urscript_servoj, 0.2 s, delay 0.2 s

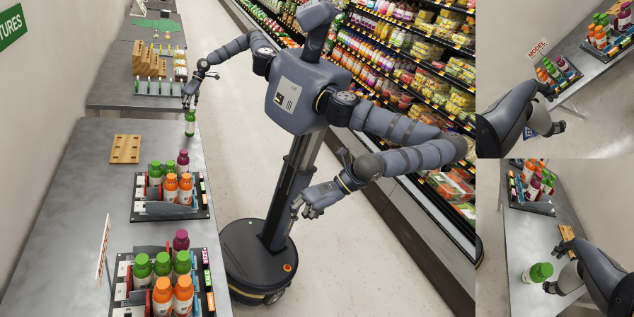R joints 81 121 -112 114 117 -34 -58, 269 -506 184, 0 -1 -100, 89 46 0, 60, tips 15 10 124, 24 84 126, 7 84 126, -10 40 66, -21 39 60. L joints 79 110 -82 124 101 -50 -15, 370 429 320, 1 0 -100, -91 42 -1, 50, tips 15 -14 124, 23 -79 125, 7 -79 125, -10 -40 66, -21 -39 60. Torso joints 874. Base. Camera 944 759 921, -52 -62 -59, -82 54 16
servoj([1.4118, 2.1142, -1.9507, 1.9876, 2.0426, -0.5957, -1.0134]) # right
rq_move(97) # right
set_thumb([0.015, 0.010, 0.124]) # right
set_index([0.024, 0.084, 0.126]) # right
set_middle([0.007, 0.084, 0.126]) # right
set_ring([-0.010, 0.040, 0.066]) # right
set_little([-0.021, 0.039, 0.060]) # right
servoj([1.3800, 1.9284, -1.4306, 2.1645, 1.7598, -0.8653, -0.2594]) # left
rq_move(122) # left
set_thumb([0.015, -0.014, 0.124]) # left
set_index([0.023, -0.079, 0.125]) # left
set_middle([0.007, -0.079, 0.125]) # left
set_ring([-0.010, -0.040, 0.066]) # left
set_little([-0.021, -0.039, 0.060]) # left
set_torso([0.874])
set_base([0.000, 0.000, 0.0000])

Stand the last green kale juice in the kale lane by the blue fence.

servoj([1.4617, 2.0704, -2.0784, 1.9354, 2.0805, -0.5312, -1.0915]) # right
rq_move(184) # right
set_thumb([0.015, 0.027, 0.125]) # right
set_index([0.024, 0.065, 0.126]) # right
set_middle([0.007, 0.065, 0.126]) # right
set_little([-0.021, 0.039, 0.059]) # right
servoj([1.3805, 1.9296, -1.4316, 2.1638, 1.7616, -0.8648, -0.2620]) # left
set_index([0.023, -0.080, 0.125]) # left
set_ring([-0.010, -0.040, 0.065]) # left
set_base([0.000, 0.000, -0.0001])
